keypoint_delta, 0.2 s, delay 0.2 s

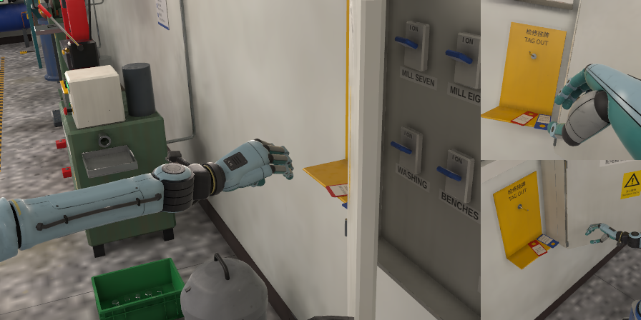R 29 513 1153, 45 63 64, 74 -66 12, 35, tips 18 30 148, 25 82 149, 5 82 149, -15 83 145, -33 86 130. Camera 693, -2 39 92, 100 6 0

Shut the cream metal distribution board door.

R496486416563506435559489421t500500500i500500500m500501500r500501500l500500500
